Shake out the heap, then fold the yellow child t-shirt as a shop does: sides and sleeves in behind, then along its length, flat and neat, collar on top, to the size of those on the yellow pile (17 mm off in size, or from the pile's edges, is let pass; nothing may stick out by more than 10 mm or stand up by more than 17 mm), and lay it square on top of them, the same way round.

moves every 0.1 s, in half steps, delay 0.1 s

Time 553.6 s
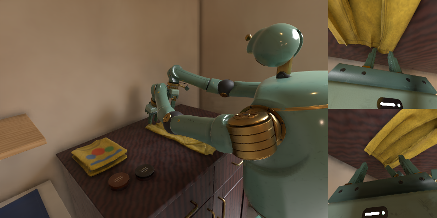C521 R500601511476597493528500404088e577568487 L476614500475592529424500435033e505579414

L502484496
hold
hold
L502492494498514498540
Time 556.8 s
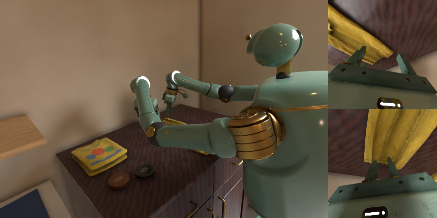C521 R498607507479598506472500404028e577575487 L474602476510594532405500530088e490583399

R498512490500534498500 L491502470504506498500
R500514490500534500500 L489502468504508498500
R500514490500534500500 L489502470504508498500
R500520492500532498500 L494500482
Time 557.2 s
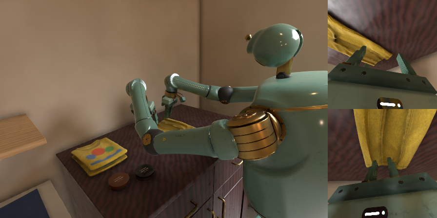C521 R498610505482598511449500414028e576576485 L472603470513593534406500535088e487587392

R502528492498530498500
R504534494498528498500 L502500498
R502534494498526498500
R500528494500516500500
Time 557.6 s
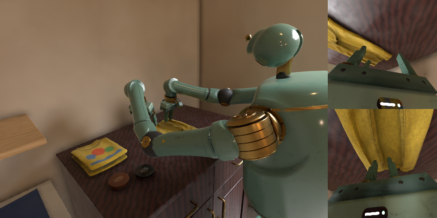C521 R498617504486598513431500427028e575578483 L472603469514593535407500536088e486588390

R502522496500506500500
R502520500
R502518500
R500510500
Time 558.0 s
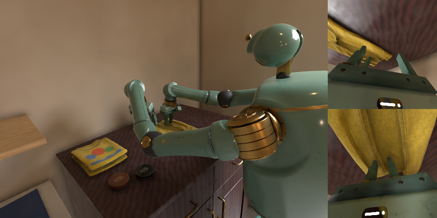C521 R498622503487598514428500431028e575581482 L472603469514593535407500536088e486588390

hold
hold
R502500498
hold
hold
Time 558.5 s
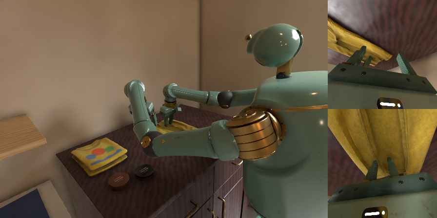C521 R498623503487598514428500431028e575581482 L472603469514593535407500536088e486587390

R502498502500500500497
R504498504
R506498504500500500497
R506500504
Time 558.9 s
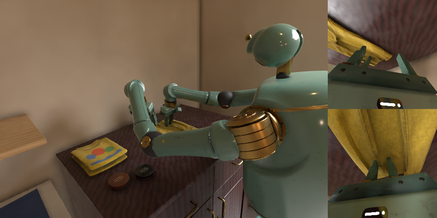C521 R498623504487598514428500431025e576581482 L472603469514593535407500536088e486588390

R506500504500500500497
R506498504
R506498504500500500497
R506500504
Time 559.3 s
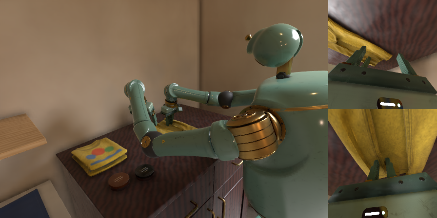C521 R499623505487598514428500431019e577582483 L472603469514593535407500536088e486588390

R504500502500500500497
hold
R500498500500500500497
hold
